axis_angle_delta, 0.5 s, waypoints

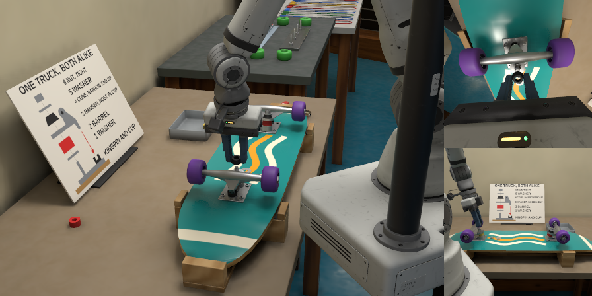R 301 273 974, 19 -15 -97, 64 77 1, 22. Base. Camera -651 718 1489, 83 -36 -43, -41 -91 -3

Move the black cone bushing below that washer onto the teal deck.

position: 8.2 -6.8 -2.7; rotation: 0.64 0.76 0.00 12.3; gripper: 1.6
base: 0.0 0.0 0.0
